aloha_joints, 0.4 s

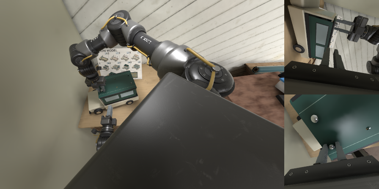R joints 92 20 -113 82 -68 5 21, 570 -191 217, -1 0 -100, -74 -67 1, 25. L joints 12 11 -74 102 25 -15 -78, 413 -135 217, 67 -74 -7, 6 -3 100, 13. Torso joints 926. Base. Head -52 57. Camera 93 -55 788, 33 -42 -84, -79 -62 0
[0.209, 0.186, -1.286, 1.789, 0.429, -0.263, -1.357, 0.12, 1.599, 0.347, -1.980, 1.436, -1.184, 0.088, 0.360, 0.23, 0.926, 0.000, 0.000, 0.000, -0.908, 1.003]

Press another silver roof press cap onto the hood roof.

[0.207, 0.186, -1.286, 1.786, 0.430, -0.259, -1.357, 0.12, 1.666, 0.363, -1.986, 1.505, -1.202, 0.122, 0.406, 0.22, 0.927, 0.000, 0.000, 0.000, -0.906, 1.002]
